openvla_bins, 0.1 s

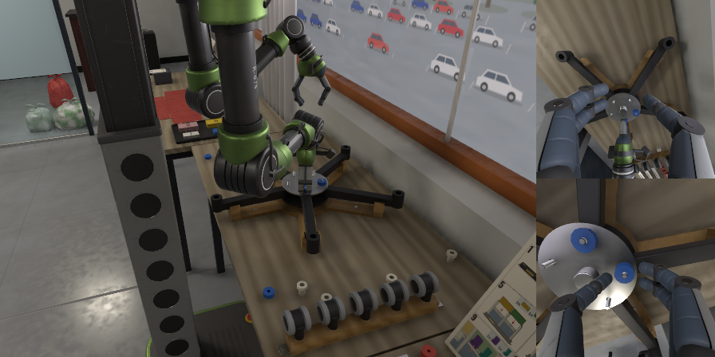R 115 21 1230, 3 87 50, -10 50 -86, 36, tips 0 -27 146, 12 26 147, -12 26 146. L 143 -260 1332, 3 86 50, 98 8 -20, 47, tips 0 32 146, 12 -31 146, -12 -32 146. Base. Camera 740, -3 -86 -50

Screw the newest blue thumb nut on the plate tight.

128 128 128 127 99 111 73 128 128 128 128 128 128 128 128 128 128 128 128 128 128 128 94 128 128 128 128 128 128 128 128 128 128 128 128
